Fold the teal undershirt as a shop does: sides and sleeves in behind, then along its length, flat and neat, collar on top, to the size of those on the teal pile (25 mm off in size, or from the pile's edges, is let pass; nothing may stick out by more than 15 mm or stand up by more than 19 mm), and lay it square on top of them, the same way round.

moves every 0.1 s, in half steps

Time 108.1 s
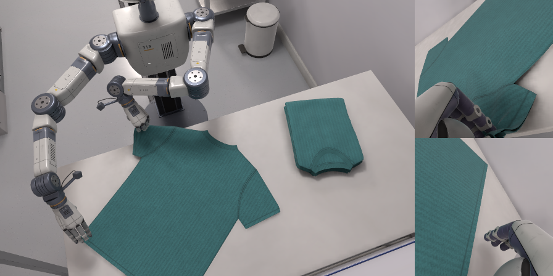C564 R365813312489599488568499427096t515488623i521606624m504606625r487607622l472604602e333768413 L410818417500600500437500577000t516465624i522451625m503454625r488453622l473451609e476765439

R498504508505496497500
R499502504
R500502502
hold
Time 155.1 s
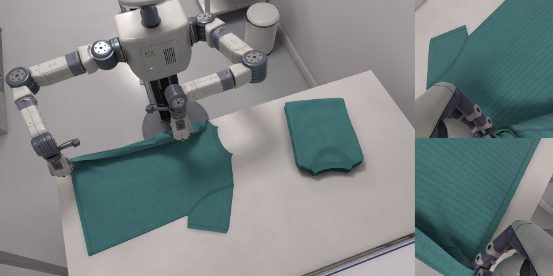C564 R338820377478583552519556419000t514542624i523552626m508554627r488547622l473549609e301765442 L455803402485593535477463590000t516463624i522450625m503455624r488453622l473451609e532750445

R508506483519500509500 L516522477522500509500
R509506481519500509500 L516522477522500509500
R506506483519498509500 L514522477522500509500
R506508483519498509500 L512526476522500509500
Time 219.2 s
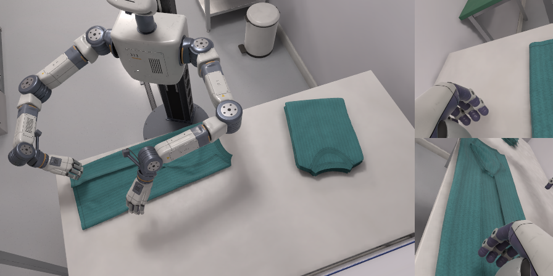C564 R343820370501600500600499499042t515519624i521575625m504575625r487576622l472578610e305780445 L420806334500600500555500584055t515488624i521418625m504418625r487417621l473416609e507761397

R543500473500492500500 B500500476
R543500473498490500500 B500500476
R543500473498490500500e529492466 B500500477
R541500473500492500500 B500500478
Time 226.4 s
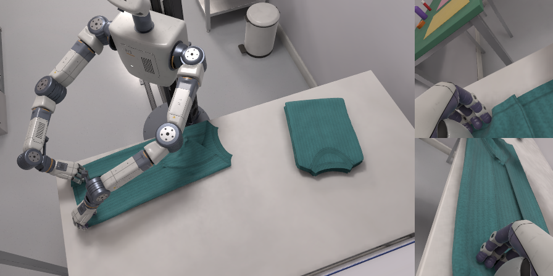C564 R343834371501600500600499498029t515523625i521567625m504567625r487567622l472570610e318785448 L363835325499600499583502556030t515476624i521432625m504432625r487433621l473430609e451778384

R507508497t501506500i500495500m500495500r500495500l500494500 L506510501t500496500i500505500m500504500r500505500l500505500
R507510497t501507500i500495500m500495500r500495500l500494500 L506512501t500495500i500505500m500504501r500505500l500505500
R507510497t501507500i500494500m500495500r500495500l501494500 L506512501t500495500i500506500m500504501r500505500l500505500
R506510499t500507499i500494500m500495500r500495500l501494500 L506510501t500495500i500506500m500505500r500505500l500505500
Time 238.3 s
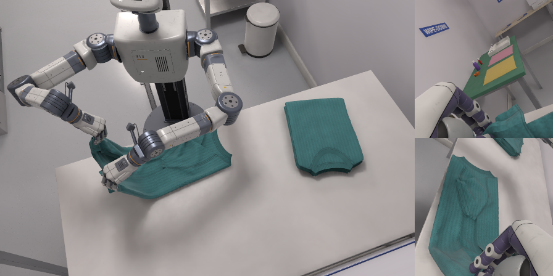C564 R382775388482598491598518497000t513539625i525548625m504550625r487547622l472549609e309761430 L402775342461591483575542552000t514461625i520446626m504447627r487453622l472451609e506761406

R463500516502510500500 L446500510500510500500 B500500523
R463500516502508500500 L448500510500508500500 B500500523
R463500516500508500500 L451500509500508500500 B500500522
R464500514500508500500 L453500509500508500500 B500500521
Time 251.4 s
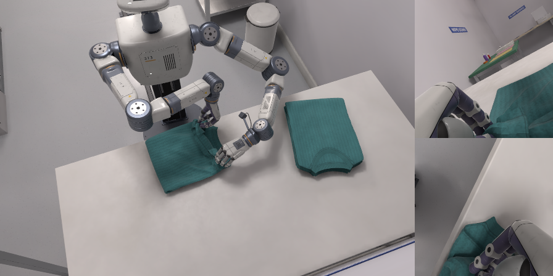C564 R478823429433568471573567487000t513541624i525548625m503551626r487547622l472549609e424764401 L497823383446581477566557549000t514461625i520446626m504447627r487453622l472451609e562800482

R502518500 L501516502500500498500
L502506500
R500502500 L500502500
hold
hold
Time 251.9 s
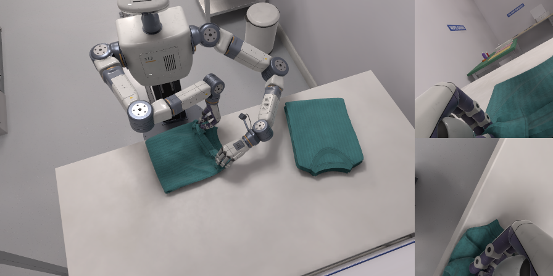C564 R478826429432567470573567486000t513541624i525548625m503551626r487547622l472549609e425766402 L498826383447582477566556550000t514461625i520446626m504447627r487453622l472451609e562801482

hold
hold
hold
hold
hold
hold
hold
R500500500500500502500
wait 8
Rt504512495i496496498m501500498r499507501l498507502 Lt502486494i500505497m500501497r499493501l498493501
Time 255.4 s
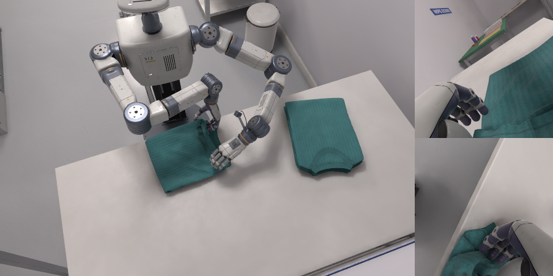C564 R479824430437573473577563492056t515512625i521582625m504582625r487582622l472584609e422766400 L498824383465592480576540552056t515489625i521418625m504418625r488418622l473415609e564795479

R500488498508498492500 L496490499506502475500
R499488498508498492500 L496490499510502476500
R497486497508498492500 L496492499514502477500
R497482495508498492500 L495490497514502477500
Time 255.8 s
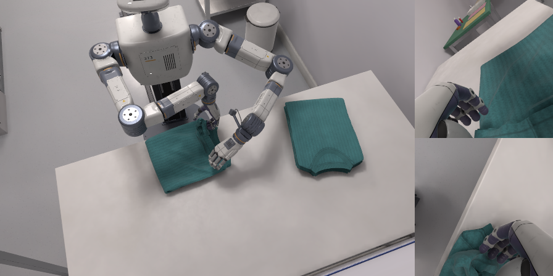C564 R479821429442578477581559497056t515512625i521582625m504582625r487582622l472584609e418766397 L497823383482598488582521553056t515489625i521418625m504418625r488418622l473415609e564788473

R497482495508498492500 L496490499514502477500
R495484495508498492500 L494490499514504477500
R494484492508498492500 L494490499513504478500
R494486492508498492500 L494490499515504479500
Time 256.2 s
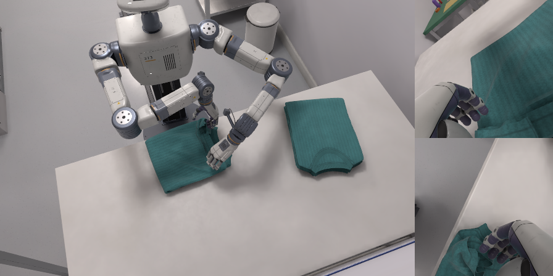C564 R478818428448583481585553502056t515512625i521582625m504582625r487582622l472584609e412766395 L497821383499600499585502552056t515489625i521418625m504418625r488418622l473415609e561783465

R492490492510496492500 L494492501516502477500
R488492491510496492500 L492492500514504477500
R480496489508496494500 L490492500512504476500
R470496487508496494500 L485492501512504476500
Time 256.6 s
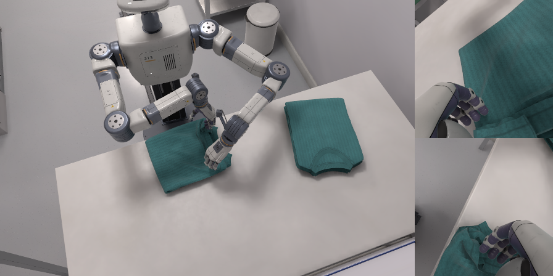C564 R475816426453587485587548508056t515512625i521582625m504582625r487582622l472584609e405768392 L496819384516598509585482550056t515489625i521418625m504418625r488418622l473415609e557779456

R461496483510496494500 L483492502514504477500
R452498478510496494500 L481492502514506477500
R444498474510494494500 L479494503511506478500e470474460
R444498476509494496500 L479494503511504480500
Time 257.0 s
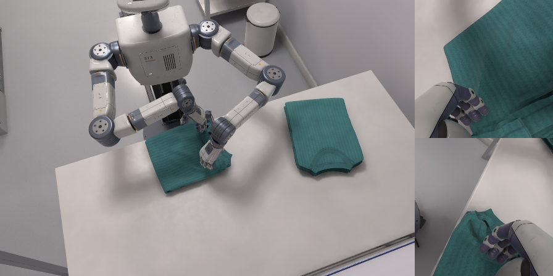C564 R464816421458590489589543515056t515512625i521582625m504582625r487582622l472584609e391771389 L492817385533593517582463544056t515489625i521418625m504418625r488418622l473415609e551774447

R449500480507496497500 L481494504510502482500
R461500483505498497500 L485496503508502485500
R472500487505498497500 L489498502504502491500
R485500494 L496498501503502495500
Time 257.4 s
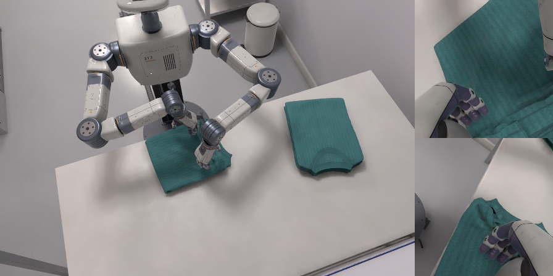C564 R457816418460591492590541518056t515512625i521582625m504582625r487582622l472584609e379773389 L490816385542588521579453540056t515489625i521418625m504418625r488418622l473415609e546771441

hold
hold
hold
R500506500 L500506500
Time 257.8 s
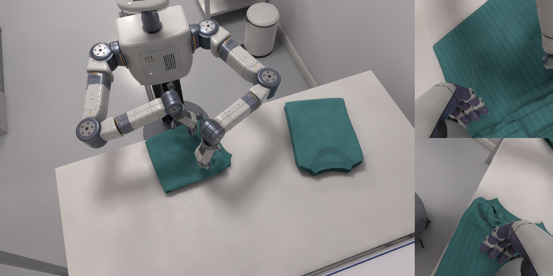C564 R457816418460591492590541518056t515512625i521582625m504582625r487582622l472584609e378774389 L490816385542588522579453540056t515489625i521418625m504418625r488418622l473415609e545771441

R500514500 L500514500
R501522502 L500522500
R503526505 L500526498
R506528508 L502528499498500501500
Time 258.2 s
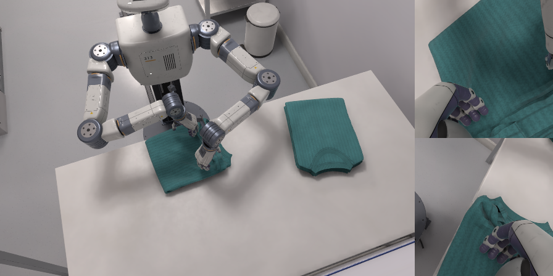C564 R457821419460591492589541518056t515512625i521582625m504582625r487582622l472584609e378776389 L490821385542588521579453540056t515489625i521418625m504418625r488418622l473415609e545773441

R510528509498502500500 L504526501
R520524513 L513522505
R527518517500500500500 L520516509
R531510516 L528510511
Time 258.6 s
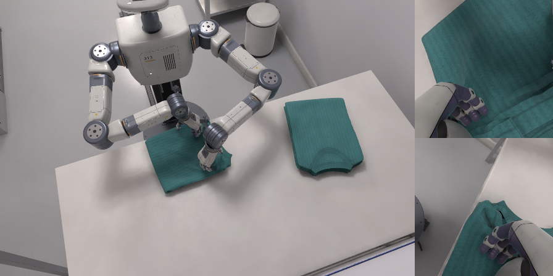C564 R462825422460591492590541517056t515512625i521582625m504582625r487582622l472584609e383779389 L493825386542589521579454540056t515489625i521418625m504418625r488418622l473415609e547775443

R531504516 L528504511
R531502516 L530500511
R533502516 L530500513
R535502517 L534500514
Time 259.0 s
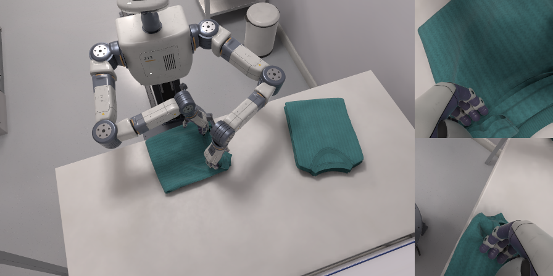C564 R469826425460591492590541517056t515512625i521582625m504582625r487582622l472584609e391779390 L500826389541589521579454540056t515489625i521418625m504418625r488418622l473415609e551776448

R535500517 L534502514e521492524
R535500517 L534500512
R535500517 L534500512
R536500515 L534500514
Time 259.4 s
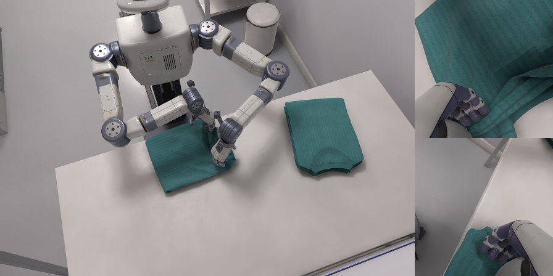C564 R476826429460591492590541517056t515512625i521582625m504582625r487582622l472584609e399780392 L507826392541589521579454540056t515489625i521418625m504418625r488418622l473415609e556775453

R536500515 L536500515
R533500516 L534500512
R532500514e531488507 L532500512
R532492514e535474508 L532492514
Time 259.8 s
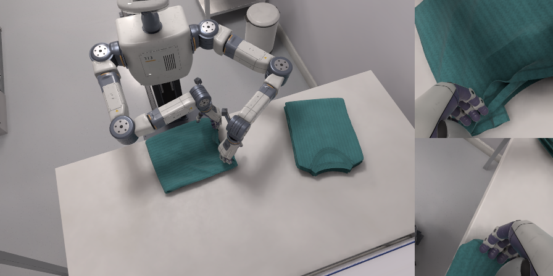C564 R483826431460591492590541517056t515512625i521582625m504582625r487582622l472584609e407779394 L513826394541589521579454540056t515489625i521418625m504418625r488418622l473415609e559775458

R532484514e535464508 L532484514
R528480513e527466506 L528478511
R519478509500502498500 L520478509
R507476504501504494500 L511478505499498504500
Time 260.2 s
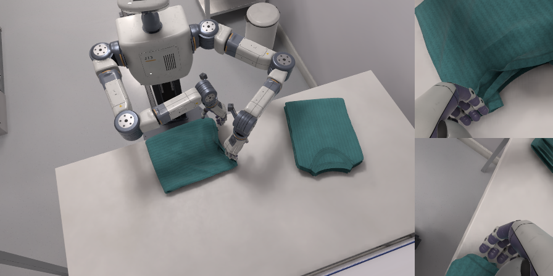C564 R489821434460592493590540516056t515512625i521582625m504582625r487582622l472584609e413772395 L520821397541589521579454541056t515489625i521418625m504418625r488418622l473415609e562773463

R500480502502506490500 L506482501496494507500
R495482503500508490500e481488491 L504484499496494509500
R495482505500508490500e483478492 L504484499496496509500
R495482503500506490500e481474491 L504484499496494507500
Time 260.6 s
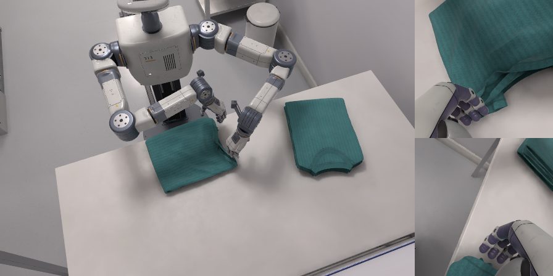C564 R488818435466594495593534512056t515512625i521582625m504582625r487582622l472584609e410769394 L520818397535592519580460545056t515489625i521418625m504418625r488418622l473415609e564772466

R493484503502506490500e476482490 L502484499494494507500
R489484504502508490500e479490493 L503486497494494509500
R487486503500508490500e477494493 L505488497496496509500
R486486505500508490500 L505488495496496509500
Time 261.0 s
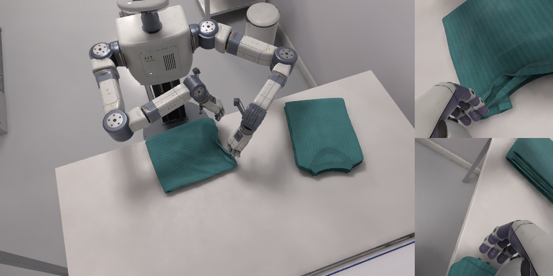C564 R486814436475597497596526507056t515512625i521582625m504582625r487582622l472584609e405766392 L521815396528595517581468550056t515489625i521418625m504418625r488418622l473415609e565772469

R485486503502508490500 L504488493496494507500
R483488502502506490500 L503490495496494507500
R481492502500506492500 L503492495496496507500
R485494501499504494500 L503494497497498505500
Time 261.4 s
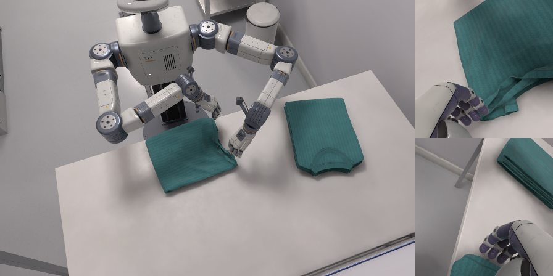C564 R483812436480598499598520503056t515512625i521582625m504582625r487582622l472584609e399767390 L521813395523596515580473553056t515489625i521418625m504418625r488418622l473415609e566772471

R492496500501502496500 L503496497497498503500
R496498501
R498500500
hold
hold
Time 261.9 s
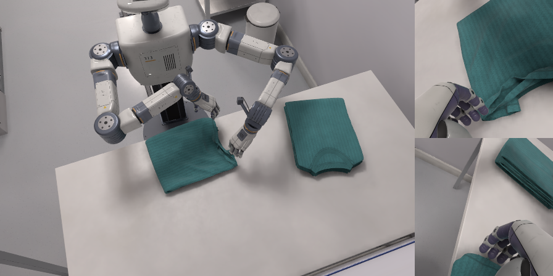C564 R482812436482598500598518502056t515512625i521582625m504582625r487582622l472584609e397767390 L522812395521597514580475554056t515489625i521418625m504418625r488418622l473415609e566772471

R493498496500504500500t500505500i500495500m500495500r500495500l500494500 L495500503500500498500
R485498492500510500500 L491500504501502496500
R478496489500514500500t500505500i500495500m500495500r500495500 L485500505503504495500
R471494485500518500500i500499500m501500500 L478500507503504495500
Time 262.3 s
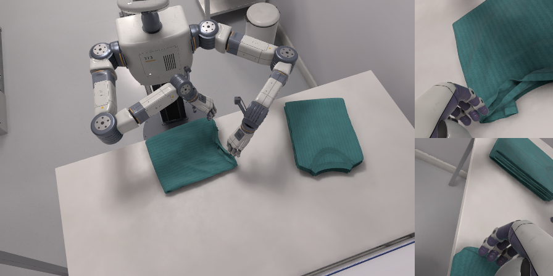C564 R478811435482598501598518494045t515517625i521577625m504577625r488577622l472578609e394767389 L519812396524596515580472552056t515489625i521418625m504418625r488418622l473415609e566772470

R466492480500522500500t500509499i500495500m500498500 L473502508504506493500
R462492479500524500500t500504499i500498500m500499500r500499500 L471502510504506493500
R460492478500526500500t500510498i500494499m500496499 L471502510506506493500
R460492478500528500500t499496500i500501500m500499500 L471502510506506491500
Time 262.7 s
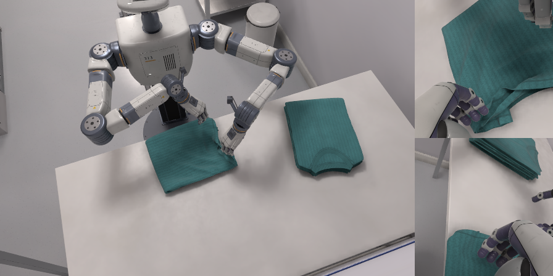C564 R470809430483598505595517475034t516525623i521573625m504575625r488576622l472578609e386765388 L513813398530594517581466548056t515489625i521418625m504418625r488418622l473415609e564771466

R460492478500526500500 L471502508504506491500
R460494478500526502500 L472502506504506491500
R461494481500526502500 L472504506506506491500
R463494481500526500500e465486502 L472504506506506493500e487490476
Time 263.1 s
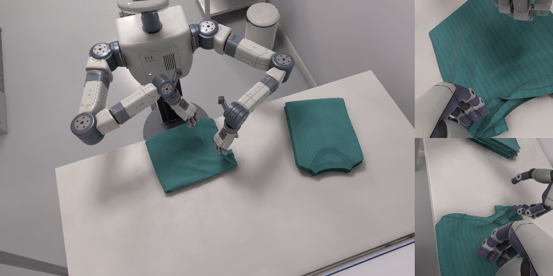C564 R462808426484598508589517457042t514519624i521575625m504575625r488576622l472578609e377764388 L507813399537591519580458543056t515489625i521418625m504418625r488418622l473415609e561771461

R464496479500526500500 L472504506504508493500
R462496479500526502500 L472504506504506493500
R464496479500526502500 L470506503503504495500
R463496481500526500500 L471508501503504497500
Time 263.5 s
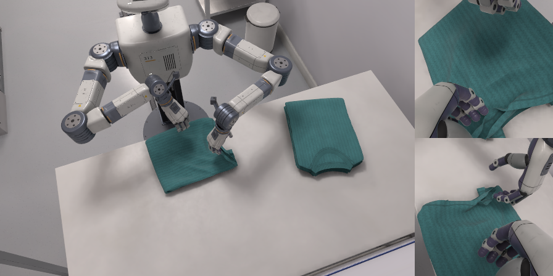C564 R454807421486598511578518441042t514519624i521575625m504575625r488576622l472578609e369762389 L501814400542589520580454538056t515489625i521418625m504418625r488418622l473415609e558770456

R465496482500526500500 L469514501
R465496482500526500500 L469518503
R467498482500526500500 L471522501
R467498482500526502500 L475526500
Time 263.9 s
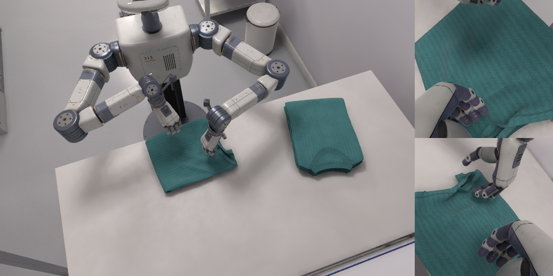C564 R446806417489598513565517426042t514519624i521575625m504575625r488576622l472578609e362762390 L495818400543588520580453537056t515489625i521418625m504418625r488418622l473415609e555771452

R467500482500526502500 L484528500
R469500482500526500500 L495528503
R469500482500528500500 L509528506
R469500484500528500500 L519528509
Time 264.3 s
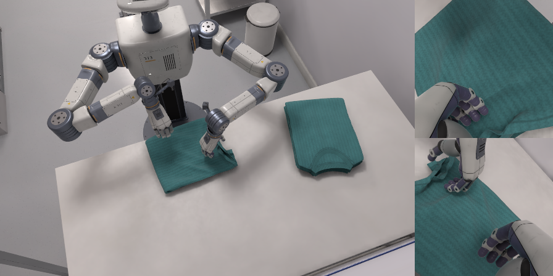C564 R440806414491598515551517416042t514519624i521575625m504575625r488576622l472578609e357762391 L494824401543588520580453537056t515489625i521418625m504418625r488418622l473415609e555774452

R471500485500526502500 L524518510
R471500483501526502500 L526506510
R471502483502526500500 L528502513
R471502485502526500500e475492509 L530502513
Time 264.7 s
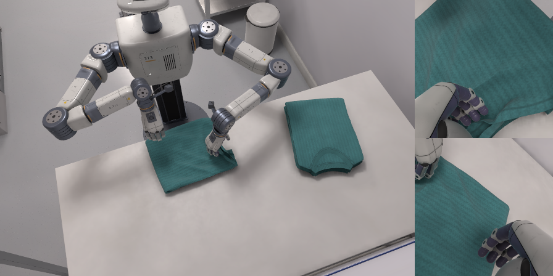C564 R433806410495598518531518407042t514519624i521575625m504575625r488576622l472578609e352762393 L501826404542588520580453537056t515489625i521418625m504418625r488418622l473415609e558775457

R471502485502526500500e477494509 L534500514e520492529
R473502485502526500500 L534500514
R473504485500526500500 L532500514
R473506485500526500500 L532500514
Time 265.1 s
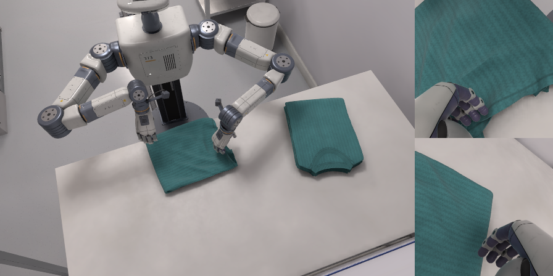C564 R427807407499598519512519403042t514519624i521575625m504575625r488576622l472578609e347761394 L508826407542588520580453537056t515489625i521418625m504418625r488418622l473415609e562774463

R473504485502526500500 L530494511
R475506486502526500500e481484510 L531490509
R475506486502526500500e483478510 L527482508
R475504486502526500500e481486510 L519474507
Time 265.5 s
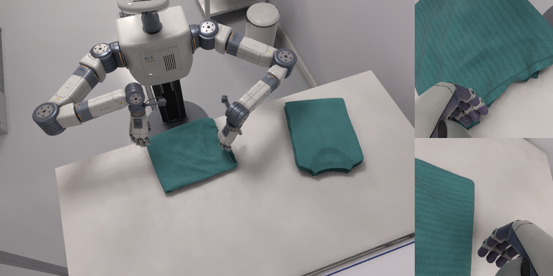C564 R422808404503598521493521402042t514519624i521575625m504575625r488576622l472578609e342759396 L514823409542588520580453537056t515489625i521418625m504418625r488418622l473415609e565773468

R475506486502526500500e482496508 L512472501500498502500
R475508486502526500500e488502507 L505476495497494503500
R477508486502526500500e490492508 L502476490497494505500
R477508486502526500500e489482510 L503478486497494505500
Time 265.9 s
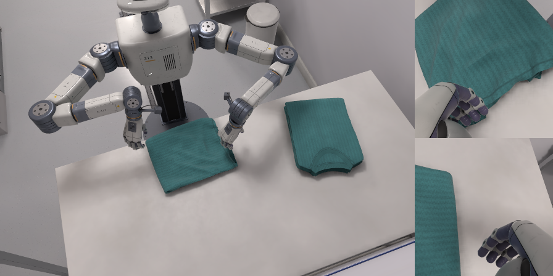C564 R417810401507597521474522406042t514519624i521575625m504575625r488576622l472578609e339758398 L515818408539590519580456541056t515489625i521418625m504418625r488418622l473415609e566771470

R478508489502528500500e488486507 L504478482496494507500
R478510489500528500500 L501476478496494507500
R478510489500526500500 L498476473497496505500
R478510489502524500500 L495478470497496505500
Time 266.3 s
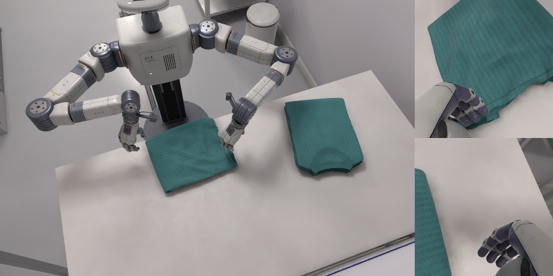C564 R412812398511597520456523413042t514519624i521575625m504575625r488576622l472578609e336757400 L515813402534592518580461545056t515489625i521418625m504418625r488418622l473415609e565770468

R482510490502522500500e490490506 L493480470499494506500
R486508490502520500500e497480505 L492482471499496506500
R489504493502516500500e493486504 L491486475497498503500
R493504496500512500500 L494490482498498501500
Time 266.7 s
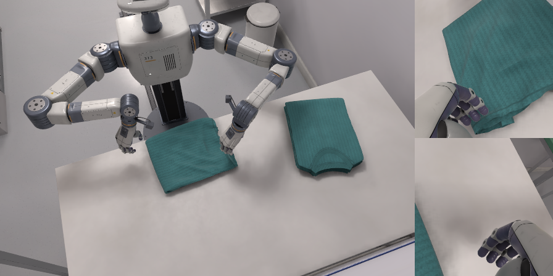C564 R409813396514597520444524421042t514519624i521575625m504575625r488576622l472578609e335755401 L513810397530594518580465548056t515489625i521418625m504418625r488418622l473415609e563769464

L496494491
hold
R500500500
hold
L498500500t500494500i500505500m500505500r500505500l500505500
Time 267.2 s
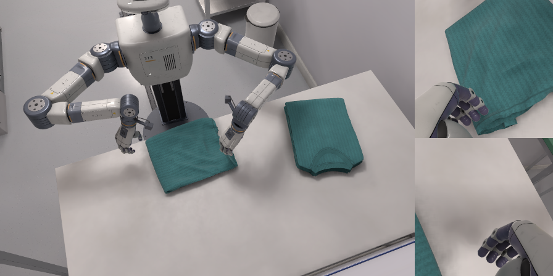C564 R409814396514597519443524421042t514519624i521575625m504575625r488576622l472578609e335755401 L513809396530594518580465548055t515488625i521418625m504418625r488418622l473416609e563769463

L489500493500498502500
L477500486i500505500m500505500r500505500l500505500
R500500500500498500500 L460502476500498502500i500501500m500501500l500503500
R502502500 L446502467498496501500t500491499i500504500m500502500
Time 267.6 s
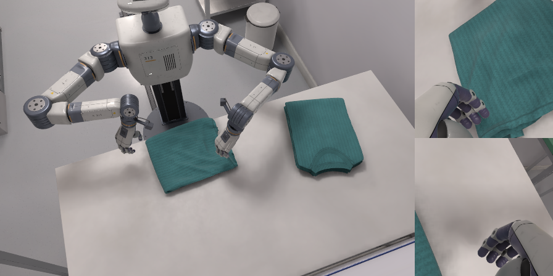C564 R409814396514597519443524421042t514519624i521575625m504575625r488576622l472578609e334755401 L508809393529594518580466549045t515483625i521423625m504424625r488423622l473421609e560769459

R502502500500498500500 L435500460498496501500t500496499i500502500
R504502501500498500500 L430500459498496501500t500490498i500506499m500504499e463494448
R504504501500498500500 L428502458497496503500t500504500i500499500m501500500
R506504501500498500500 L427502460497494503500m500499500
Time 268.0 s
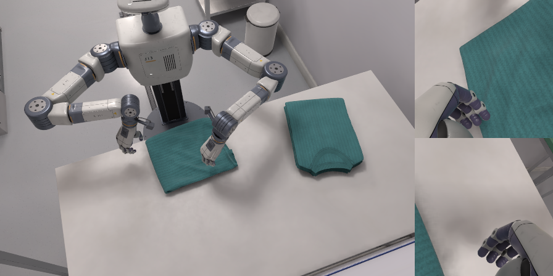C564 R410814396513597520445524420042t514519624i521575625m504575625r488576622l472578609e335756401 L491809383526595517579469553036t515477624i521426625m504426625r488424622l472422609e552769448

R506504501500496500500 L429502461
R508506502 L431504463497496503500
R507508504500498500500 L430504465497494503500
R509508504500498500500 L432504465497494503500
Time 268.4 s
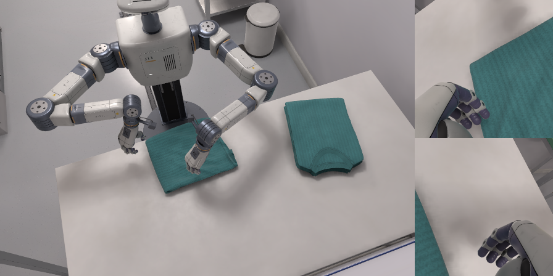C564 R412816397513597520446524419042t514519624i521575625m504575625r488576622l472578609e337756400 L476810375524596517577471556042t515481624i521424625m504425625r488424622l472422609e542770437

R509508504498498500500 L432506467497496503500e451496464
R510508502498498501500 L433506470497496503500
R510510502500496502500 L435506472497496503500
R510512502 L434508474498494501500
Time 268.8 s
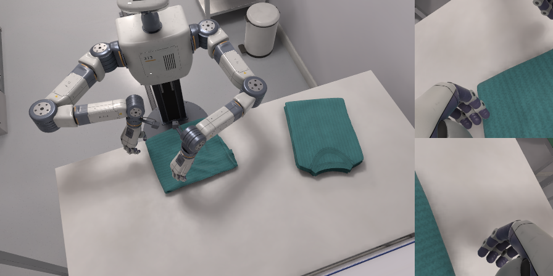C564 R414818398512597519448523418042t514519624i521575625m504575625r488576622l472578609e340757398 L462812368521596517576473559042t515481624i521424625m504425625r488424622l472422609e531769430

R510512502 L434510476498494501500
R510514502 L433516478498496501500
R514518503 L437530479497496503500
R518522504 L439542479498494501500
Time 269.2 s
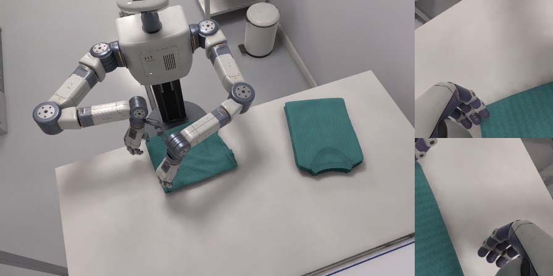C564 R416820398512597519448523418042t514519624i521575625m504575625r488576622l472578609e343759396 L449815364519597516574475562042t515481624i521424625m504425625r488424622l472422609e519771424

R518524504 L446546483500494502500e452518485
R514524503 L454544485e460512488
R510518500 L466536488498498501500e471512493
R508512502 L477524493498498501500
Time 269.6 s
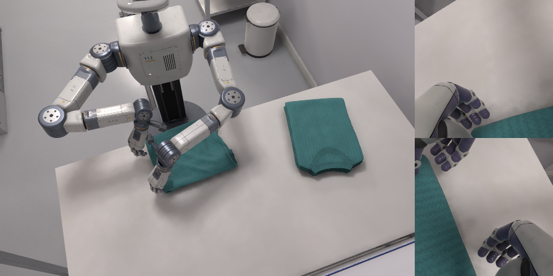C564 R419826399512597519448523418042t514519624i521575625m504575625r488576622l472578609e346761395 L438825360518597516572476565042t515481624i521424625m504425625r488424622l472422609e510775421

R506506501 L488512497
hold
hold
hold
R500502500 L500502500
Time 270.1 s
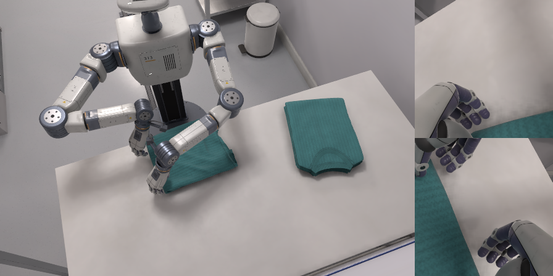C564 R420826399512597519448523418042t514519624i521575625m504575625r488576622l472578609e347762394 L438826360518597516572476565042t515481624i521424625m504425625r488424622l472422609e509775421

R500506500 L500506500
R502512500500498500500 L502512500
R502514499 L502516500
R502518499 L502518500
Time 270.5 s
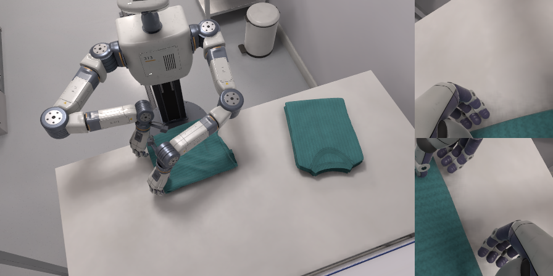C564 R420828399512597520449523417042t514519624i521575625m504575625r488576622l472578609e347763394 L438828360518597516572476565042t515481624i521424625m504425625r488424622l472422609e509777421

R504520501 L502520500
R503520503498500500500 L504520501
R504516501 L504516501
R502512500 L502512500
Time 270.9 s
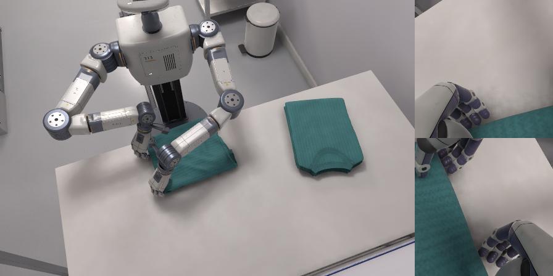C564 R421832399512598519449522417042t514519624i521575625m504575625r488576622l472578609e349765394 L438832360518597516572476565042t515481624i521424625m504425625r488424622l472422609e509779422

R500510500 L500510500
hold
hold
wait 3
R502502500 L500502502
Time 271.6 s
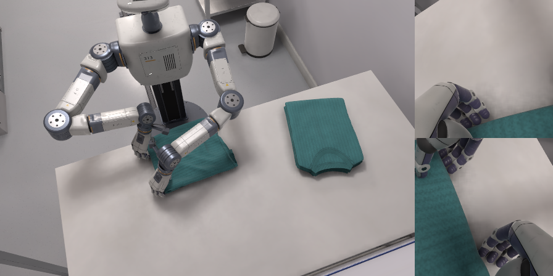C564 R421833399512598519449522417042t514518624i521575625m504575625r488576622l472578609e349766394 L438833360518597516572476565042t515481624i521424625m504425625r488424622l472422609e509780422

R502504500 L501504502
R502506500 L502506500
R500504500
Rt501500500 L500504500
hold
